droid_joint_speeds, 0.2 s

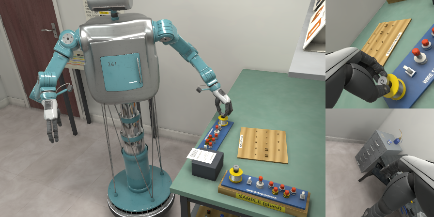R joints 31 35 -15 116 31 -95 26, 492 -283 1081, 0 0 -100, 100 0 0, 96, tips 15 -12 123, 21 106 124, 4 106 125. L joints -44 28 31 123 15 -57 45, 223 508 901, 0 0 -100, -73 -69 -1, 14, tips 15 -33 123, 24 -62 125, 6 -62 125. Torso joints 430. Base. Camera 1627 84 1778, -87 6 -49, 11 99 -7

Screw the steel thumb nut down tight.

[0.00, 0.00, 0.00, 0.00, 0.00, 0.00, 0.00, 0.00, 0.000, 0.000, 0.000, 0.000, 0.000, 0.000, 0.000, 0.000, 0.000, 0.01, 0.01, 0.00, -0.01, 0.01, 0.00, 0.00, 1.00, 0.000, 0.000, 0.000, 0.000, 0.000, 0.000, 0.000, 0.000, 0.000, 0.000, 0.000, 0.000, 0.00]
